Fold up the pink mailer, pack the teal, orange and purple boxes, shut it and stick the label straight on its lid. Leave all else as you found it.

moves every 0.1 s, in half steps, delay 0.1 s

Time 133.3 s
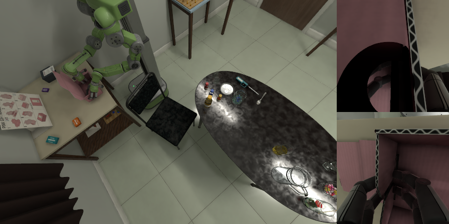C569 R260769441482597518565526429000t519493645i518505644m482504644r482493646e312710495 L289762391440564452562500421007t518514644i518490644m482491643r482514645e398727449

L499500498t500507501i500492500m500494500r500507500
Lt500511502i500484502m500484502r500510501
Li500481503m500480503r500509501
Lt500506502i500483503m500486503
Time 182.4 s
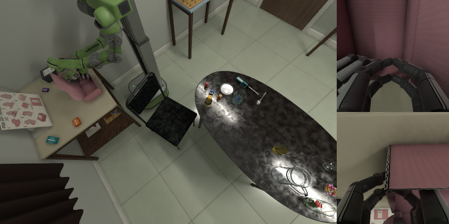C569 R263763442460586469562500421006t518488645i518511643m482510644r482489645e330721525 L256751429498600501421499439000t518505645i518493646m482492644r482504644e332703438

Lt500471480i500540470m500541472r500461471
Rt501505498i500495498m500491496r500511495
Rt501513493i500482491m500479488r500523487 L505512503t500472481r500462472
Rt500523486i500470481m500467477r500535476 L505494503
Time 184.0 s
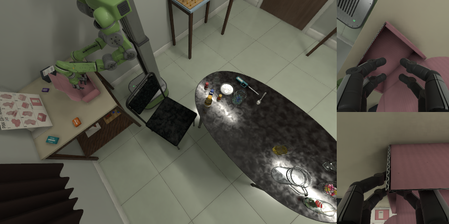C569 R257763442461587469562500422004t518490644i518510643m482510644r482490644e328721522 L286736405481598503481499402026t518521646i518479647m482479647r482521646e361704433

Re500496500 L574488437508450510500e547522497
Re500496500 L574490437506450511500e547520501
L575488439506450511500
L575488439505450509500
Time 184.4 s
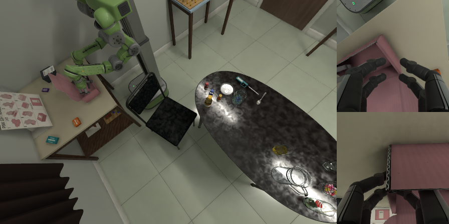C569 R257763442461587469562500421004t518490644i518510643m482510644r482490644e328720522 L301733392472596499517504401026t518521646i518479647m482479647r482521646e372708433

L573488440506448511500
R500498500 L573490440508450510500
L563490447505456509500
L551492458504464507500
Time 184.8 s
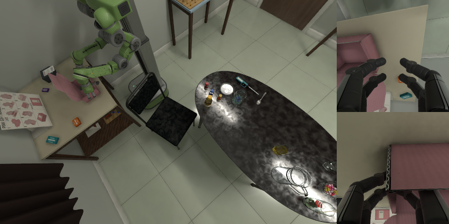C569 R256763442461587469562500421004t518490644i518510643m482510644r482490644e328720522 L316731379466594493550512414026t518521646i518479647m482479647r482521646e380708435

L532494475501478504500
hold
hold
hold
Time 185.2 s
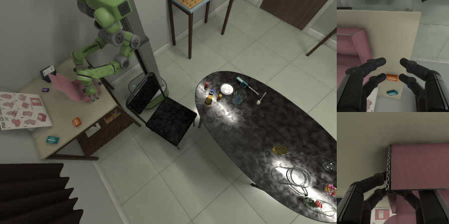C569 R256763442461587469562500421004t518490644i518510643m482510644r482490644e328720522 L321730374465593490560514422026t518521646i518479647m482479647r482521646e383708436

hold
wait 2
L499498503
hold
hold
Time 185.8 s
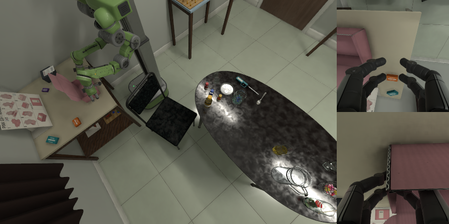C569 R256763442461587469562500421004t518490644i518510643m482510644r482490644e328720522 L321730374465593489560514421026t518521646i518479647m482479647r482521646e382708436

hold
B502500500
B511498500
L501500502 B525496501
R496502499t500516492i500478488m500473484r500527484 B538494501
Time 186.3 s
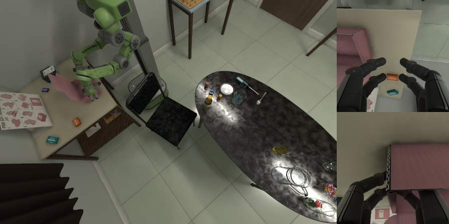C569 R255762441460586469562500421004t518490644i518510643m482510644r482490644e326720521 L319729373464593489560514421026t518521646i518479647m482479647r482521646e381708435

Rt500518490i500475485m500470481r500530481 B547492501
Rt500521488i500471482m500466477r500534477 B549492501
Rt500522486i500469480m500465475r500535475 B545493502
Rt500522487r500535476 B536494502
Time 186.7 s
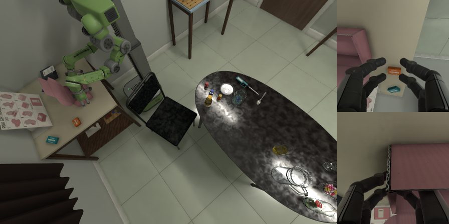C569 R239763432461587469562500422003t518490643i518509643m482509644r482490643e310720512 L303730364465593489561514422026t518521646i518479647m482479647r482521646e365708426

B523496501
hold
hold
hold
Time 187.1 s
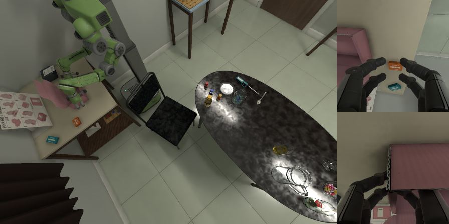C569 R230763427461587469562500422003t518491643i518510643m482509643r482491643e301720507 L294730359465593489561514422026t518521646i518479647m482479647r482521646e356708422

hold
hold
hold
hold
